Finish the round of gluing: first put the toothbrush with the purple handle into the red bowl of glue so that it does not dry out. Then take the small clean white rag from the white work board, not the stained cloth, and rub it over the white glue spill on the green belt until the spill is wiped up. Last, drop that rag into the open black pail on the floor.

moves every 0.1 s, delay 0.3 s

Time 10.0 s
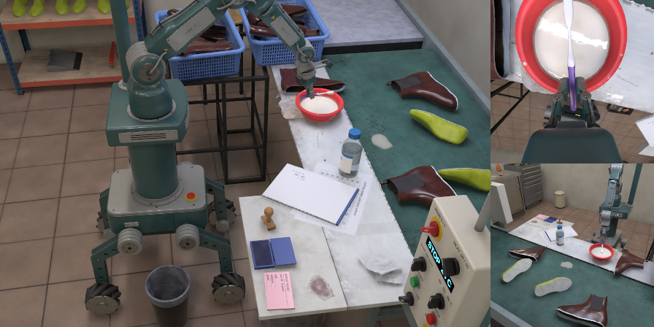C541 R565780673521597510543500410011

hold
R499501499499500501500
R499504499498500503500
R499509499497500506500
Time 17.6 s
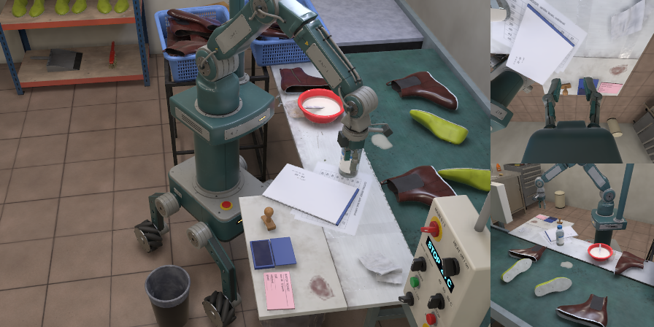C541 R578743532500600500522500403035

hold
R500501498500497500500
R502504494499493500500
R505510488497487501500
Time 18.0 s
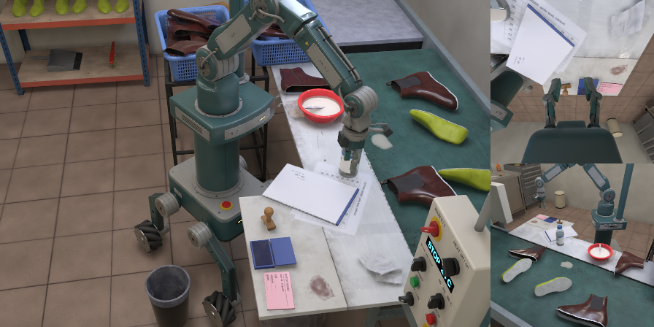C541 R578743532500600500522500403035

R507514483496482502500
R509519480496478502500
R510521478496475502500
R510522477495474502500
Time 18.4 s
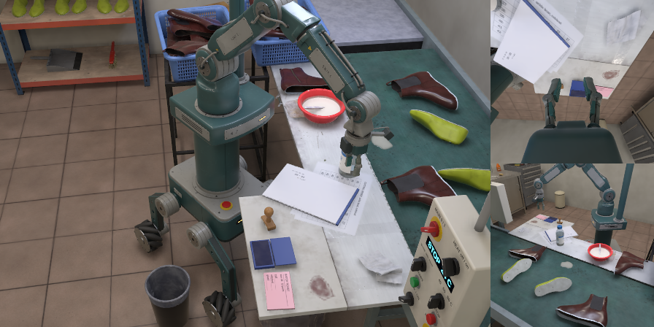C541 R580746528499600497536498407035

R510521476495474502500
R510521477495474502500
R511521477495474502500
R511521477495474501500
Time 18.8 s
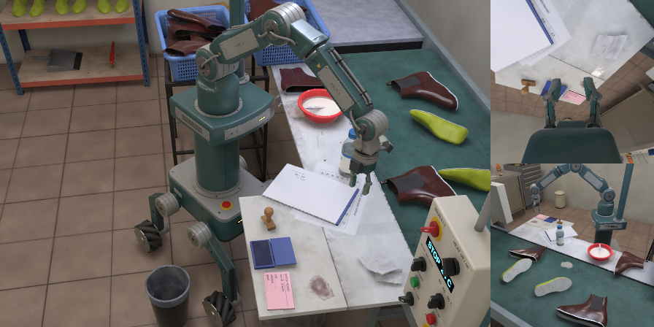C541 R585756518498599490568494427035

R511522476495473501500
R511524476495474502500
R512525476495474502500
R511525478495474502500
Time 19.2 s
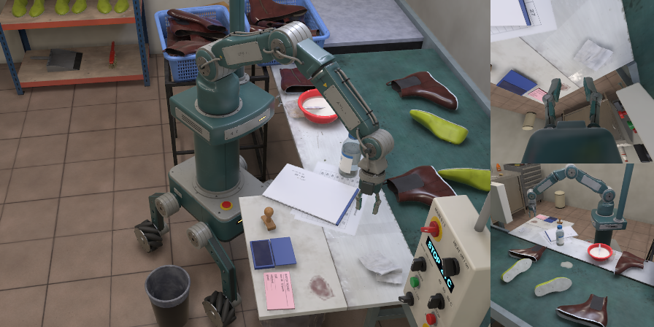C541 R590766508500599483591493460035

R510525480494474501500
R509525483495474501500
R509524485495474502500
R507522488495476502500
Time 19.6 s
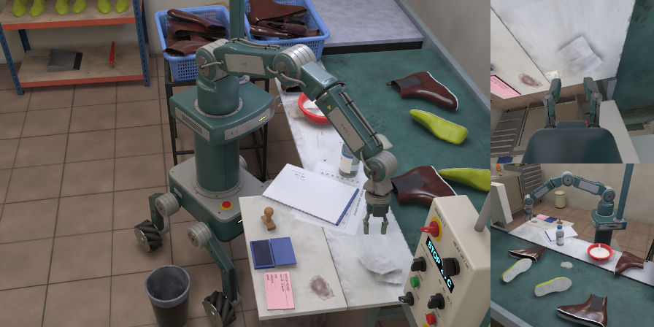C541 R596778497505597477600495499035

R506520492496479501500
R504514495497485501500
R502508497498491500500
R500503499499496500500
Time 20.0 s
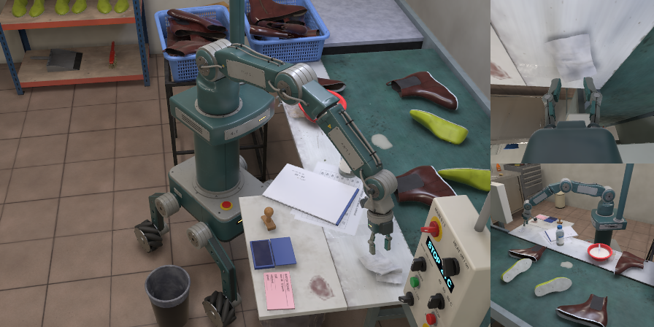C541 R599789491512596473593499536035

R499500500
hold
hold
R500502499
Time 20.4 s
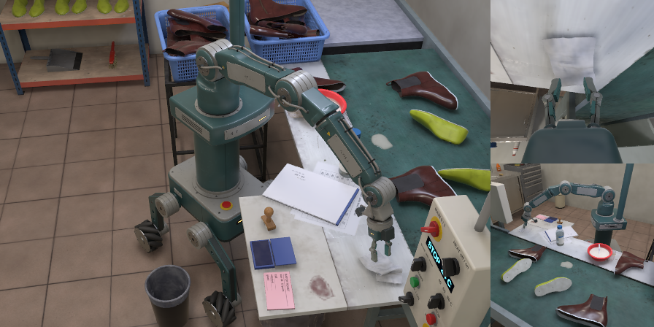C541 R600793490514595473588500547035

R501506497
R502511496
R502513495
R502513496
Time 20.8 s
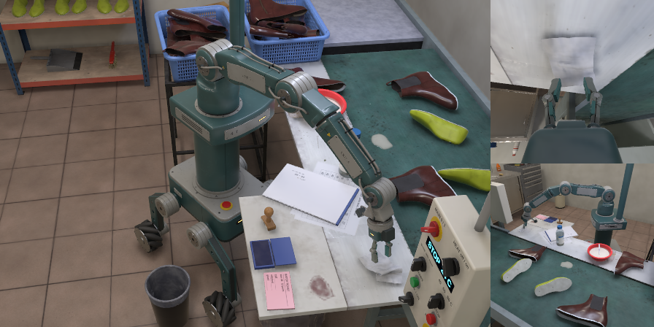C541 R601794490514595473588500547035

R501510497
R500508499
R499506500
hold
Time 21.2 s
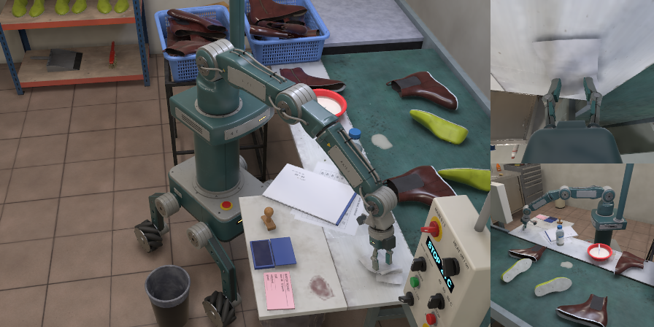C541 R602800488514595473588500547035

R499500500
hold
hold
R499499501500500500465
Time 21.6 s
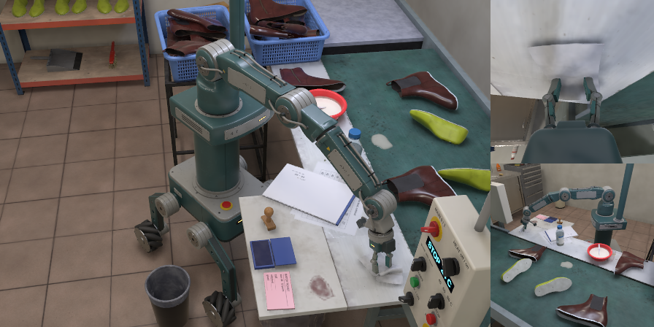C541 R602802487514595473588500547035

hold
R499498500
hold
hold
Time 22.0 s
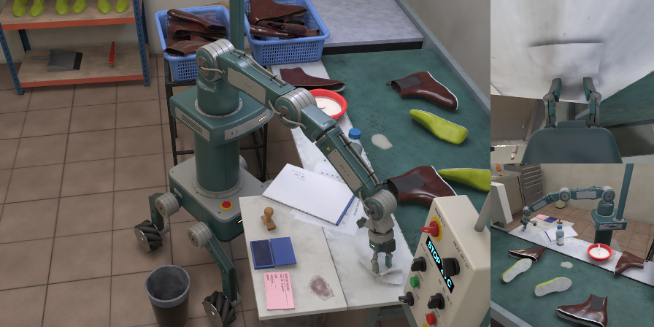C541 R602802487514595473588500547029

R499499501
hold
hold
hold
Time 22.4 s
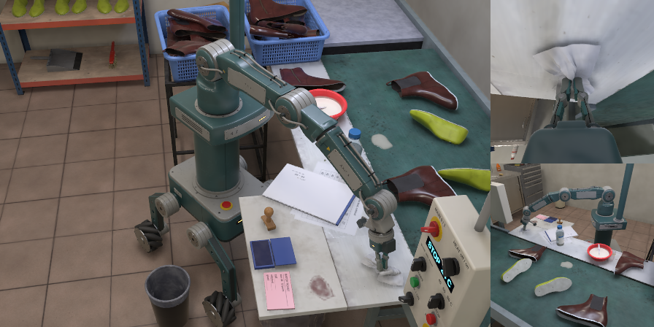C541 R602802487514595473588500547004

R499498501
R498494502
R498488503
R498476506
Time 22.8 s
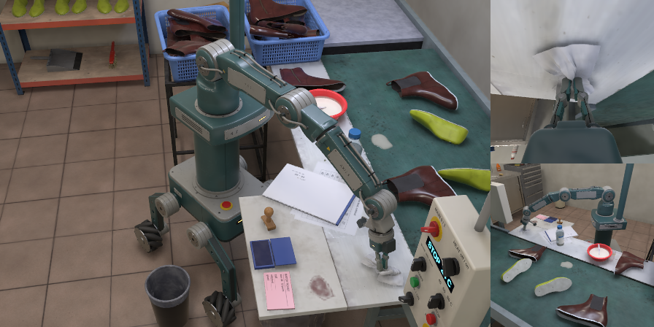C541 R602802487514595473588500547004

R497467511
R495462519
R492462525
R492466528
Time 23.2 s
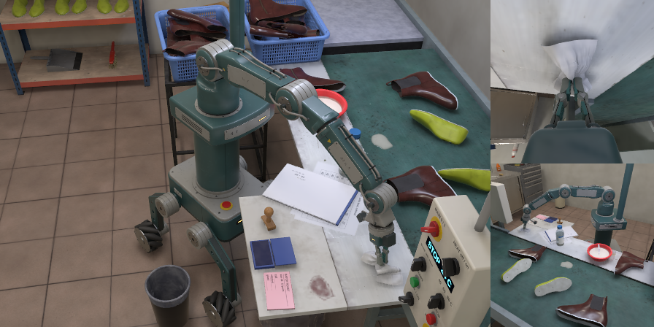C541 R602795489514595473588500547004

R492473526
R494482520
R496488512
R498494505
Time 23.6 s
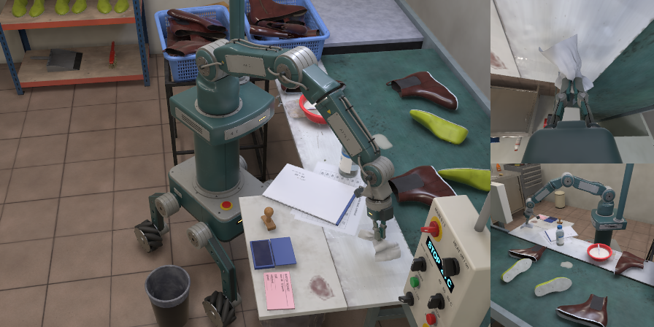C541 R599781500514595473588500547004

hold
R499499500
hold
hold
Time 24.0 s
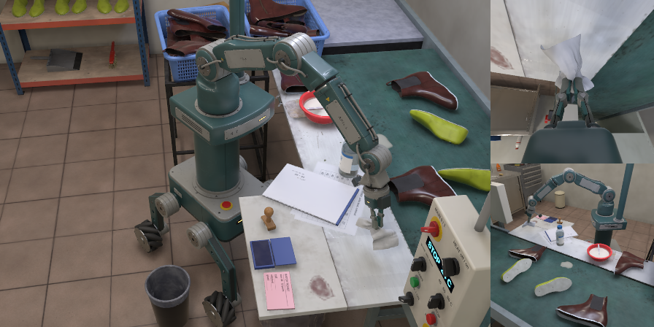C541 R598777504514595473588500547004

R502497506
R507494513501502500500
R514490525502504500500
R520488537503505501500
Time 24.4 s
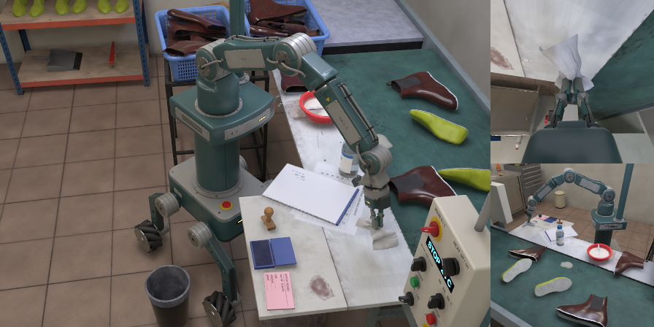C541 R598777505514595473588500547004

R525485548504506501500
R529483554505506501500
R530483558505506501500
R529485560504507501500
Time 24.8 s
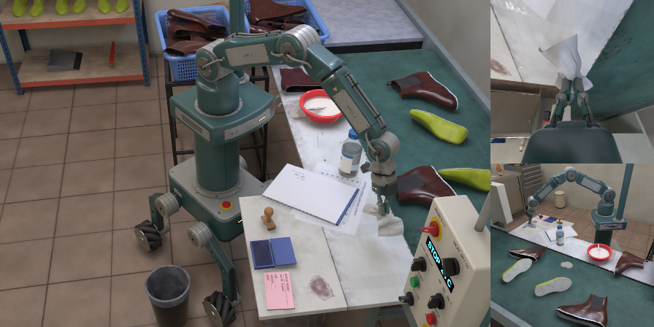C541 R605773517512596475591500541004

R527486561504507501500
R525489562505508501500
R522492564506508501500
R519495565506509501500
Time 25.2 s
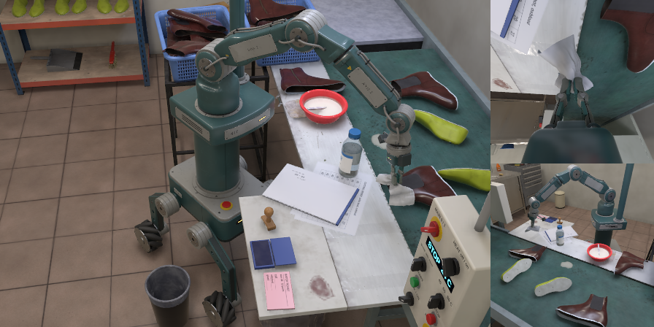C541 R618767543508598480595499532004

R513500566507509501500
R508505566507510501500
R503510566506510501500
R499515565506509501500
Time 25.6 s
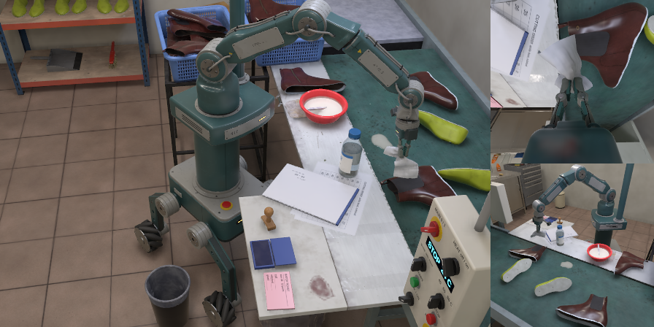C541 R628764571504599487598498520004

R497523563506508501500
R497531558506507501500
R497542548504505501500
R497550538
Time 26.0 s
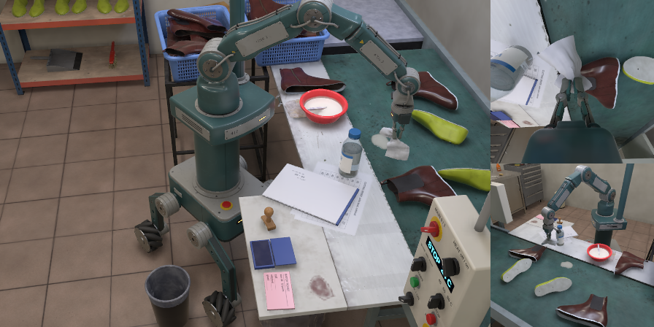C541 R629770600501600496600499506004

R497549526
R498543517
R498532510500500499500
R498522508
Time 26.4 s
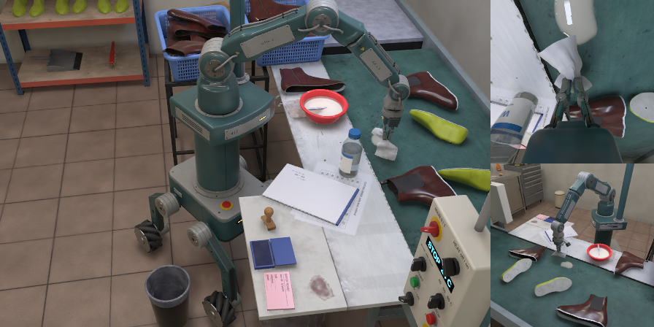C541 R628790620499600500600501500004

R498514513
R497508520
R497503529
R496501536
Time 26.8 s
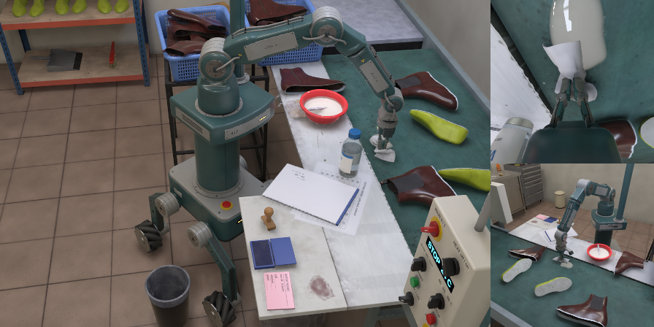C541 R628804625500600500600500500004

R495501539
R495501539
R500500537
R506500530
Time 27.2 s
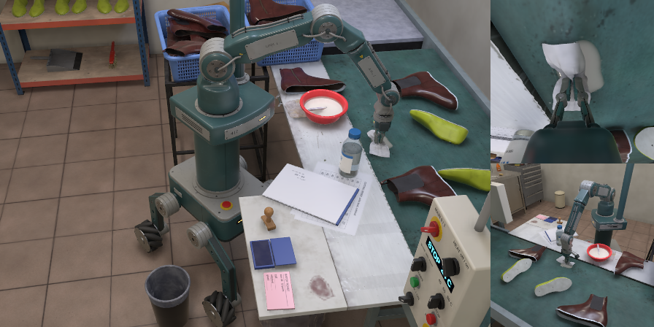C541 R627805637500600500600500500004

R510501506
R511500482
R509500466
R505501461
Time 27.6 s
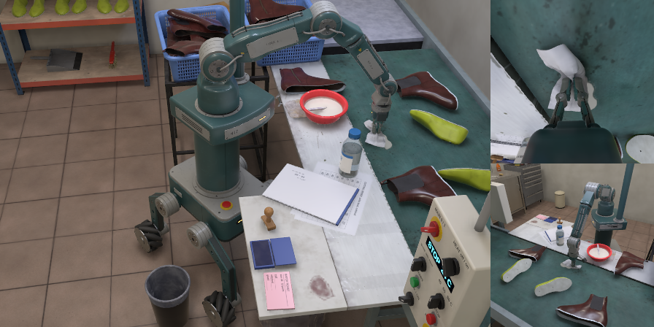C541 R628805651500600500600500500004

R502500459
R502500460
R509500467
R515500479
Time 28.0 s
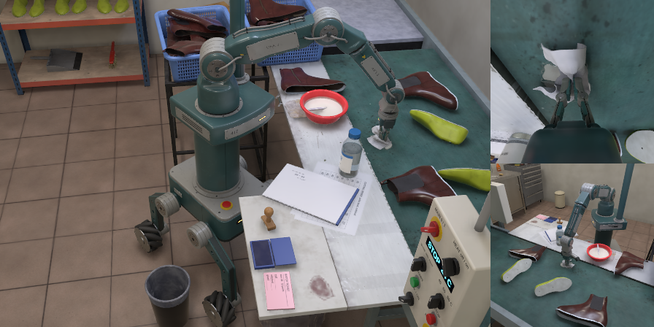C541 R632805638500600500600500500004

R511500502
R505500525
R500500537
R496500539
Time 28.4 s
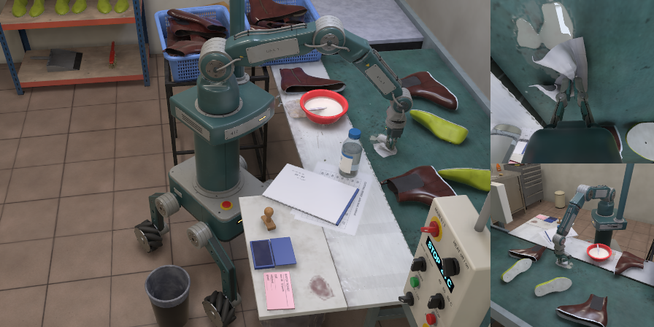C541 R637805627500600500600500500004

R495500539
R495500537
R496500530
R496500520
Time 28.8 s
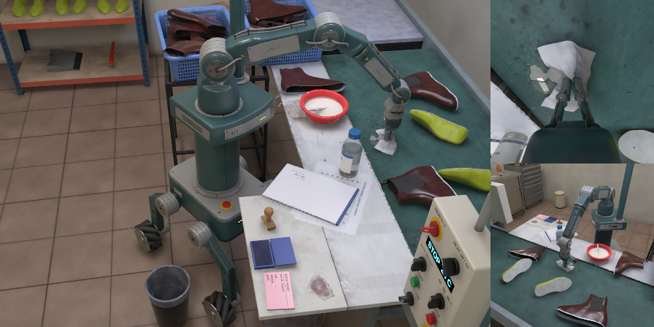C541 R637805642500600500600500500004

R497500510
R498500504
hold
hold
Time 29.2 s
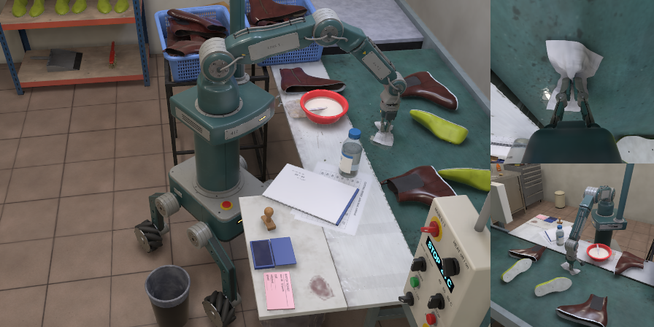C541 R636805653500600500600500500004

hold
R503500495
R506500488
R506500476
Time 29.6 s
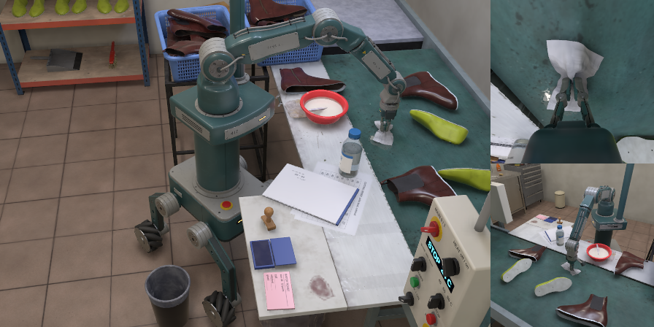C541 R636805653500600500600500500004

R504500466
R502500460
R501500460
R500500459
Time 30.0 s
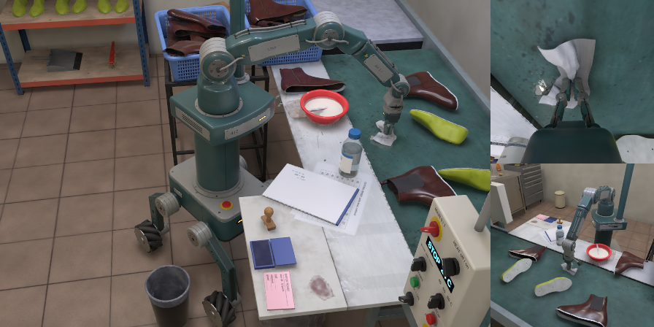C541 R639805647500600500600500500004

R498500463
R489500481
R482500502
R484500521
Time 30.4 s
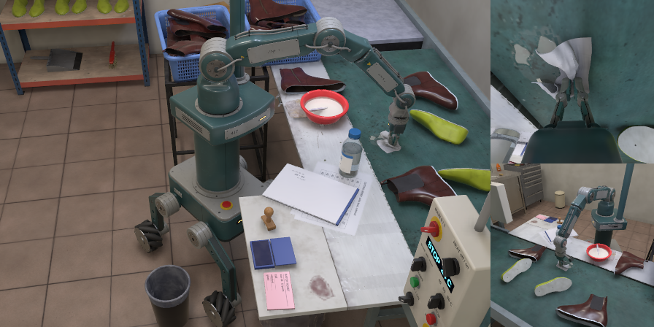C541 R640805630500600500600500500004

R490500533
R494500538
R495500539
R492500537
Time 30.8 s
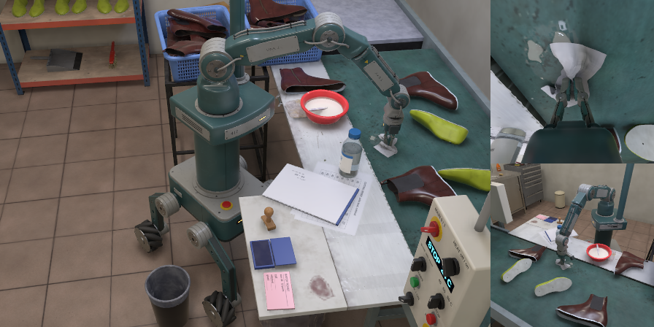C541 R635805633500600500600500500004

R488500531
R485500509
R485500485
R491500469
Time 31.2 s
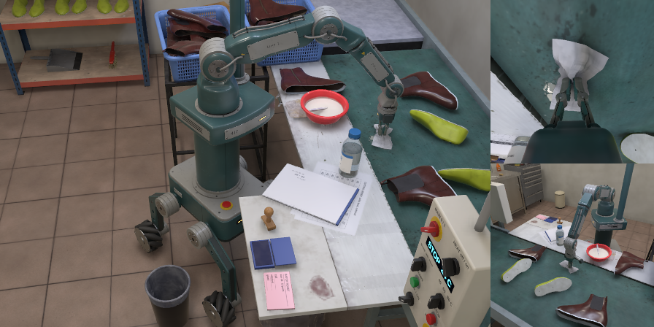C541 R632805649500600500600500500004

R497500462
R501500459
R500500460
R495500466
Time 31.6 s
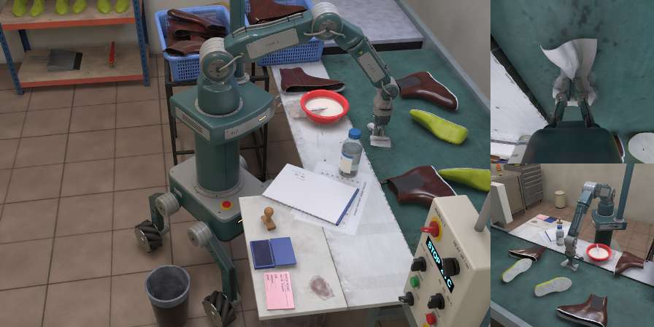C541 R628805643500600500600500500004

R489500476
R485500499
R484500520
R488500534
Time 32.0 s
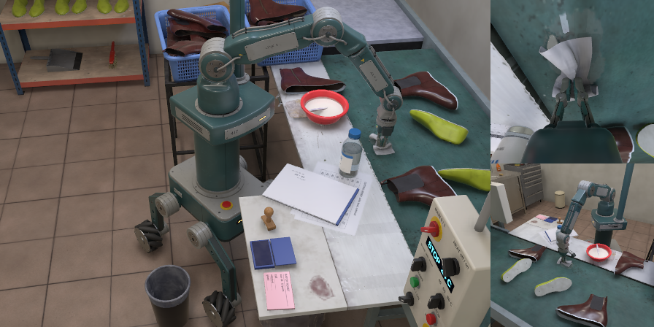C541 R628805628500600500600500500004

R493500538
R495500539
R495498537
R496485528
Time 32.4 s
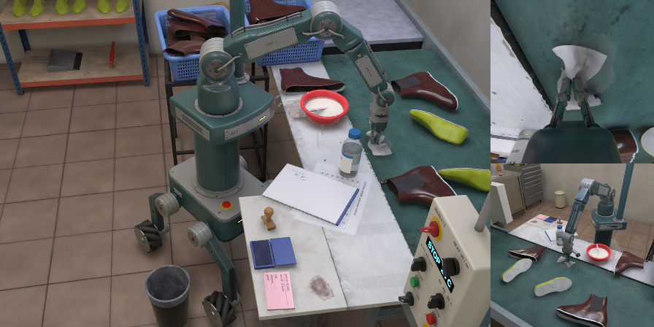C541 R623805637500600500600500500004

R496469517
R493455503
R488450492
R479453481
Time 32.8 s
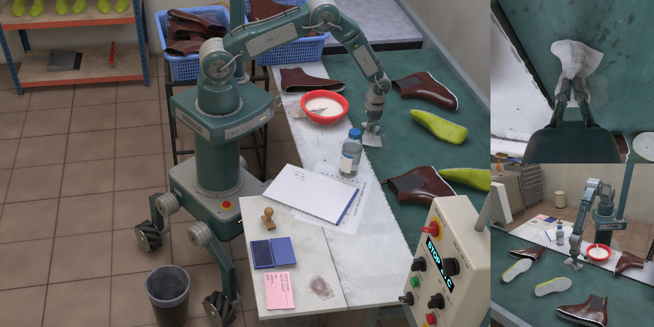C541 R622801651500600500600500500004

R472460475
R470466473
R472471475
R479479482
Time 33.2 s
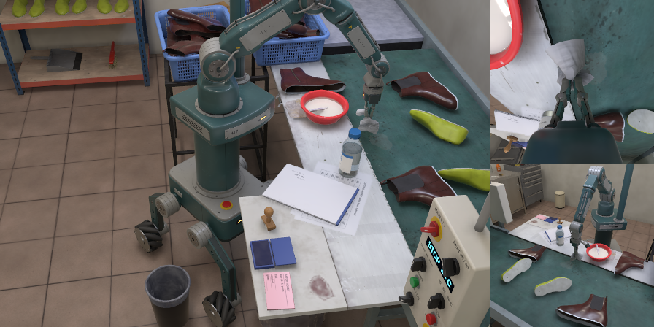C541 R615781646500600500600500500004

R487487489
R494494495
R498497499
hold
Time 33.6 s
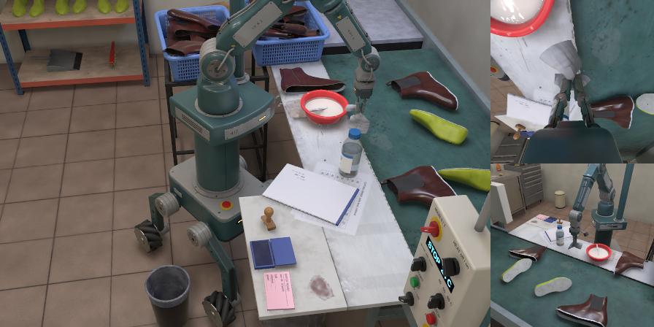C541 R605771637500600500600500500004

hold
hold
hold
hold
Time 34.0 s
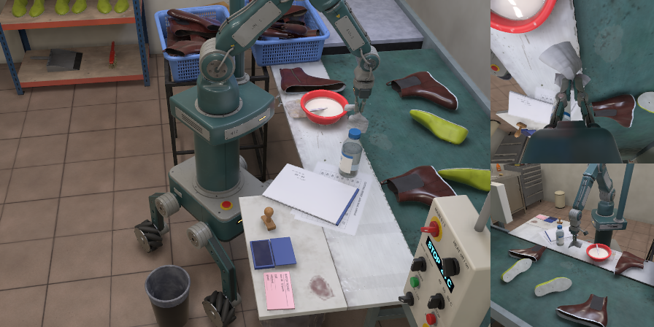C541 R604770636500600500600500500004

hold
hold
hold
hold
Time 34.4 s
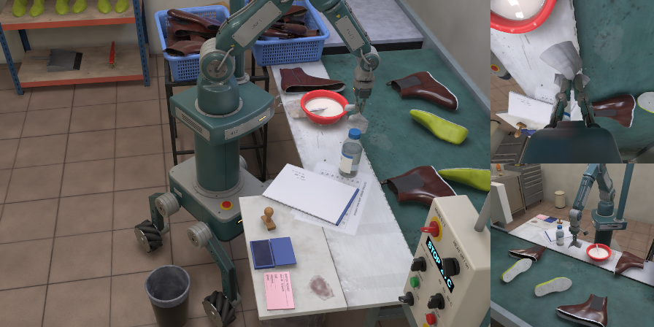C541 R604770636500600500600500500004

hold
hold
hold
hold
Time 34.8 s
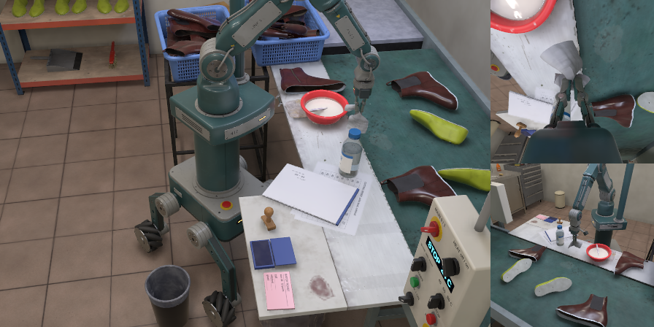C541 R604770636500600500600500500004

hold
hold
hold
hold
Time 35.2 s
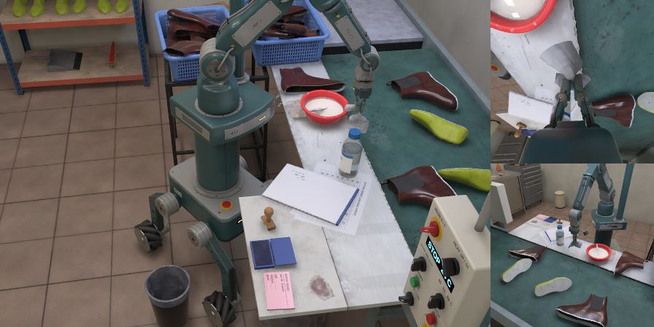C541 R604770636500600500600500500004

hold
hold
hold
hold
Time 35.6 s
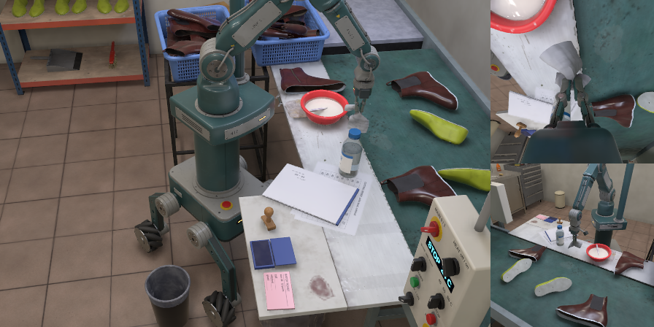C541 R604770636500600500600500500004

hold
hold
hold
hold
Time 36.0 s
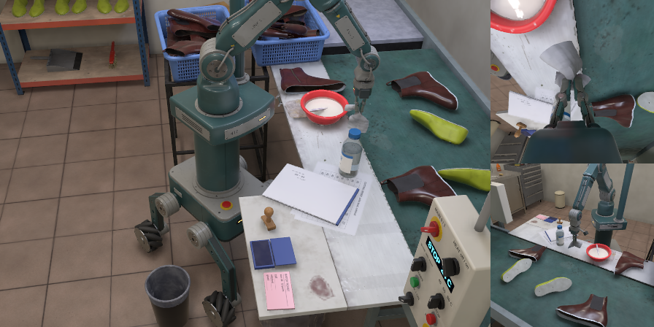C541 R604770636500600500600500500004

R493497496500502500500
R487495492501505500500
R476493484502509500500
R466491477502512501500
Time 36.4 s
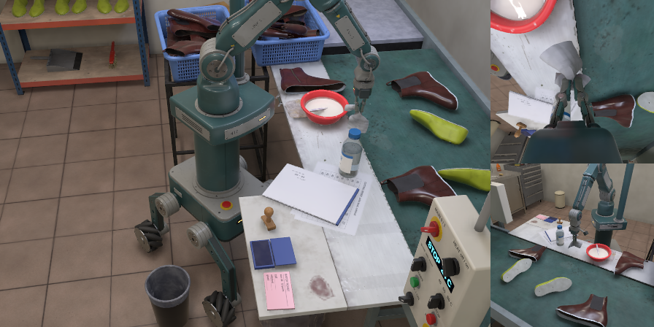C541 R604770636500600500600500500004

R456488470502516502500
R449486466502519502500
R447486464502520502500
R446486464503521502500
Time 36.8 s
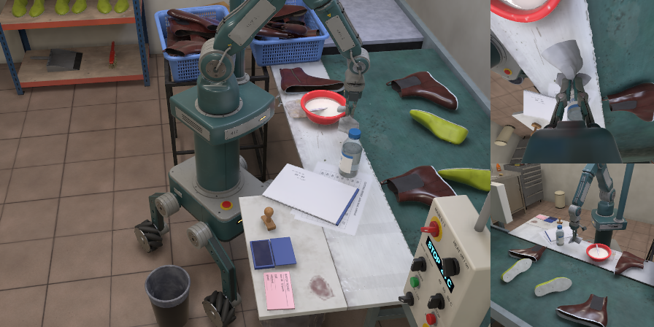C541 R593767628499600503599501485004

R445486463503521502500
R445486463502520502500
R445486463502520502500
R446486463503521502500
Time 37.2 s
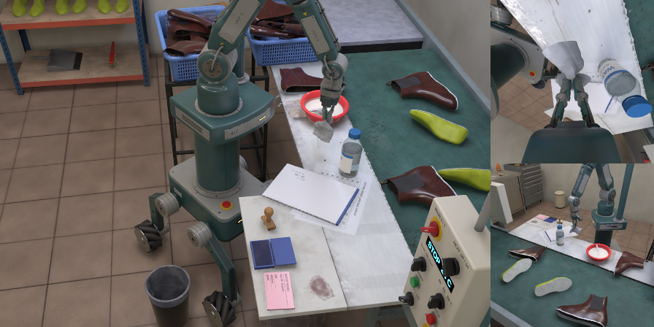C541 R570762612499600508590505456004

R446486463503520503500
R445486463502519503500
R444487464502519502500
R443488464502519502500
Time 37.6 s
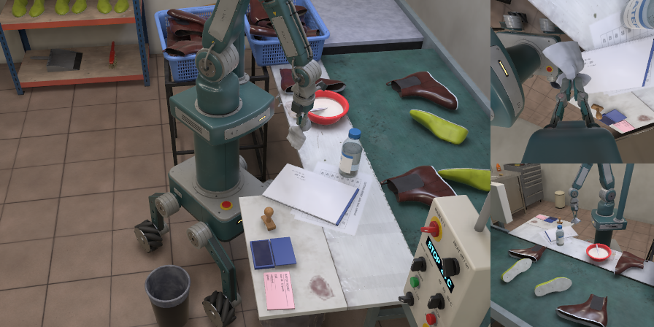C541 R547756596500599513572509431004

R442491466502519503500
R441493467502519503500
R440496469502520503500
R439499471502521503500
